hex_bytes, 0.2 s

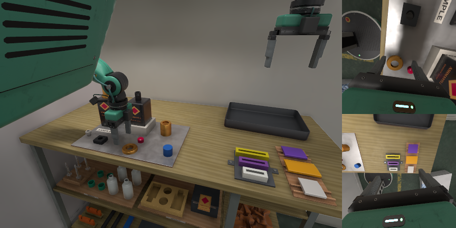R 339 82 509, 0 100 0, 99 0 -12, 110. L -192 364 578, -1 100 -1, 30 1 95, 74. Base. Camera 1223, 0 42 91, 100 1 0

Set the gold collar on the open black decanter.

80080080080080080000071F7A17FF80680364653C800800800
